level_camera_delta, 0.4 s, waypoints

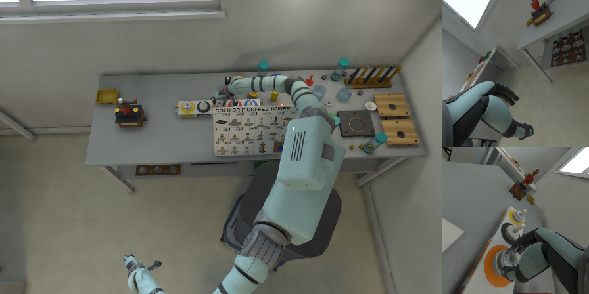R -20 1346 849, 0 100 0, -98 0 21, 34, tips 12 17 104, 18 63 105, 4 64 105. L -362 1277 25, 0 100 0, 81 0 -59, 51, tips 13 -8 105, 18 -71 106, 4 -71 105. Base. Camera 1419, -1 92 40, 100 1 0

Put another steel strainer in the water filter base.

R500510500500500500485t500510498i500493499m499495499 L500500500500500500501t500500500i500499500m500500500 B500500500
